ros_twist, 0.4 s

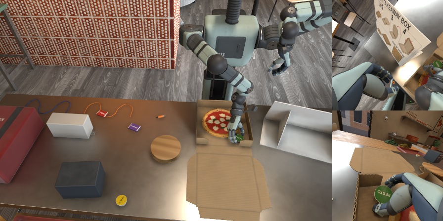R 459 70 22, 35 39 -86, 75 -66 0, 54, tips 13 6 105, 20 73 106, 6 72 105, -8 34 52. L 282 193 312, 2 -57 -82, 1 -82 57, 20, tips 13 -23 104, 18 -56 105, 3 -56 105, -11 -56 102. Base. Camera 1273 -179 1016, -70 -10 -71, -11 99 -4

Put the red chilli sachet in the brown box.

right_twist: {linear: {x: -0.003, y: -0.005, z: 0.043}, angular: {x: 0.00, y: 0.00, z: 0.00}}
right_gripper: {position: 0.054}
right_thumb: {thumb_x: 0.000, thumb_y: 0.000, thumb_z: 0.000}
right_index: {index_x: 0.000, index_y: 0.000, index_z: 0.000}
right_middle: {middle_x: 0.000, middle_y: 0.000, middle_z: 0.000}
right_ring: {ring_x: 0.000, ring_y: 0.000, ring_z: 0.003}
left_twist: {linear: {x: 0.000, y: 0.000, z: 0.000}, angular: {x: 0.00, y: 0.00, z: 0.00}}
left_gripper: {position: 0.021}
left_thumb: {thumb_x: 0.000, thumb_y: 0.000, thumb_z: 0.000}
left_index: {index_x: 0.000, index_y: 0.000, index_z: 0.000}
left_middle: {middle_x: 0.000, middle_y: 0.000, middle_z: 0.000}
left_ring: {ring_x: 0.000, ring_y: 0.000, ring_z: 0.000}
cmd_vel: {linear: {x: 0.000, y: 0.000}, angular: {z: 0.000}}
